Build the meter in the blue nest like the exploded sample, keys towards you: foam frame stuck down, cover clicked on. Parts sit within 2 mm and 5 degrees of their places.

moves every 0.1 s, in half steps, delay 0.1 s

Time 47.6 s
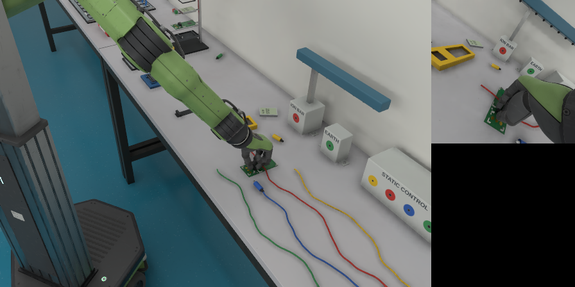C538 R530699479500600500587500550002t515537624i524555625m507555625r490540564e465594456

Ri499493497r500500497
hold
Rr500500497
hold
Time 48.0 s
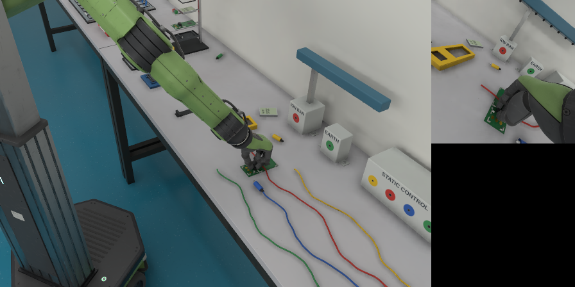C538 R530699479500600500587500550002t515537624i524555625m507555625r490540561e465594456

Rr500501497
hold
R500498500
Rr500501498
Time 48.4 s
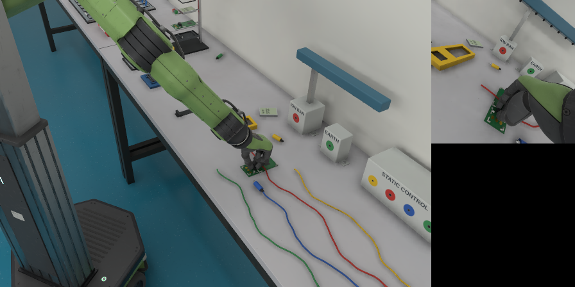C538 R530699479500600500587500550002t515537624i524555625m507555625r490541557e465594456

hold
hold
R500484500500500504500
R500468500497500510500
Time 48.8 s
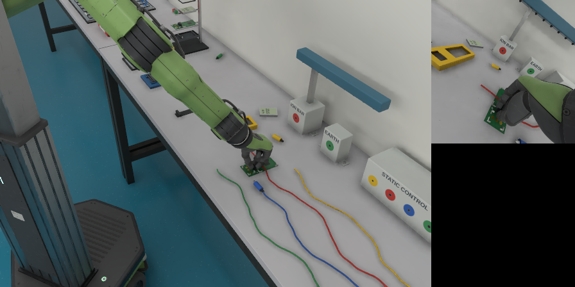C538 R529698479499600500587501550002t515538624i524555625m507555625r490542556e466592455

R504452502494500513500
R511446507494500515500
R531444528495504511500
R548446548496510503500
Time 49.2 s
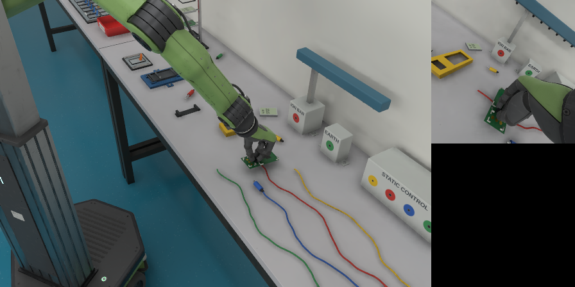C538 R531688479490599496586511549002t515538624i524555625m507555625r490542556e476577460

R544458568499518494500
R525474574501526490500
R496490566502528486500
R471500555502528486500
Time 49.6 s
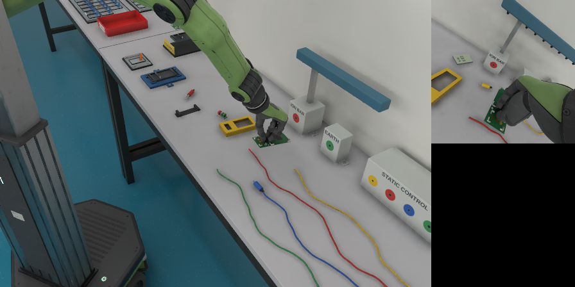C538 R539681494494600497593507536002t515538624i524555625m507555625r490542556e483570469

R452504542502528486500
R441504533504528486500
R428502525503528488500m498492496r500501500
R421498520503528490500
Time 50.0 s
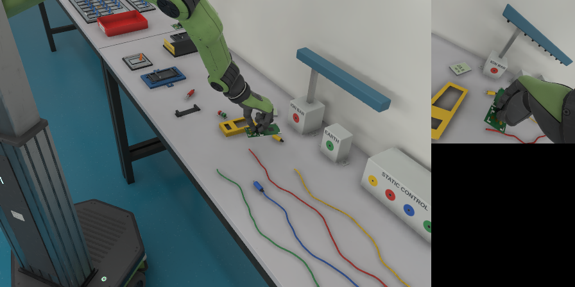C538 R528682502503600499599497516002t515538624i524555625m507555625r490542556e482571467

R410496511503530492500
R403498506505532495500
R399500502504534499500
R397500501502534500500
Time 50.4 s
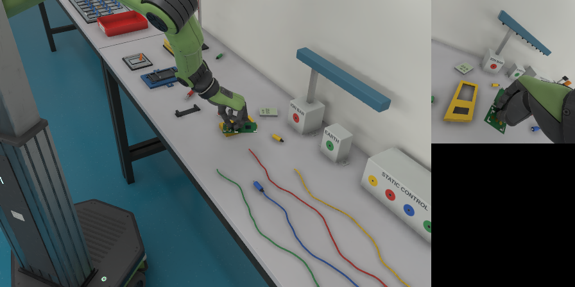C538 R509681505508600501599492493002t515538624i524555625m505554625r490543556e474580458

R397500501501536504500
R407500501501534506500
R441502501500520504500
R480502502500506502500
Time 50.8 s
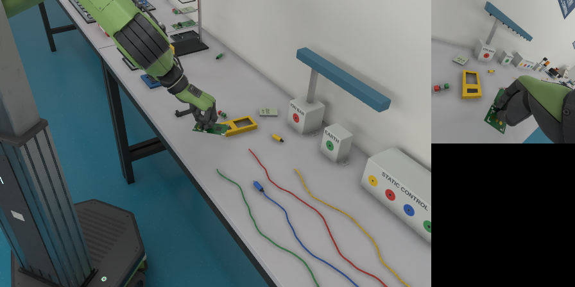C538 R489681505506600501595494469002t515538624i524555625m505554625r490543556e461594451

hold
hold
hold
hold
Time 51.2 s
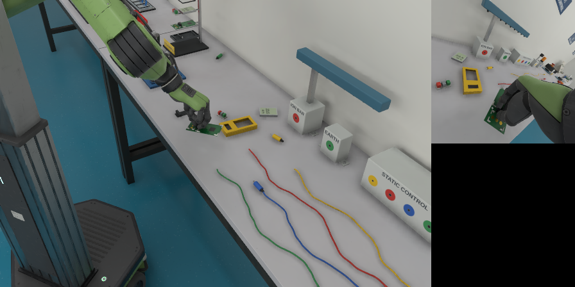C538 R488681505505600500595495468002t515538624i524555625m505554625r490543556e460594451

R498500498
R500502498
hold
hold
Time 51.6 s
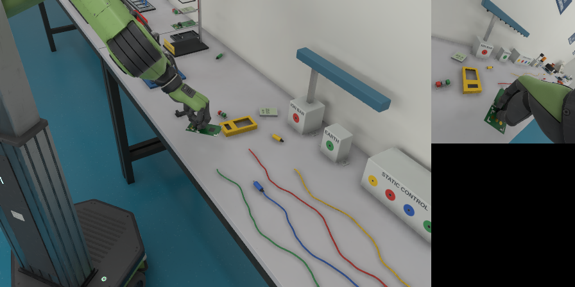C538 R488681505505600500595495468002t515538624i524555625m505554625r490543556e460594451

hold
hold
Rt501515495i498493498 B500500505
B500500515
B500500527
